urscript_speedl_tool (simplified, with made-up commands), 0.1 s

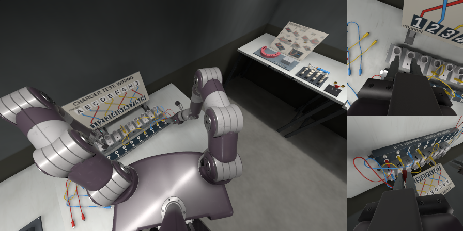R -38 729 414, -71 68 16, -54 -38 -75, 11. L -489 725 283, -34 88 32, 69 1 72, 32. Base. Camera 908, 0 85 53, 100 0 0

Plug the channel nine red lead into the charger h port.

right: speedl(in_tool([-0.119, -0.089, 0.112, -0.20, -0.71, -1.04]), a=5)
right: rq_move(255)
left: speedl(in_tool([0.000, 0.000, 0.000, 0.00, 0.00, 0.00]), a=5)
left: rq_move(168)
set_base([0.000, 0.000, 0.00])
